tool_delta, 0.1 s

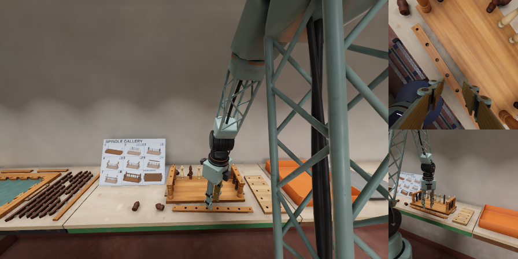R 95 561 497, -4 100 4, 67 0 74, 50. Base. Head -21 20. Camera 1482, 0 34 94, 100 0 0

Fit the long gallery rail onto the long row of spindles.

R499499501501499481500
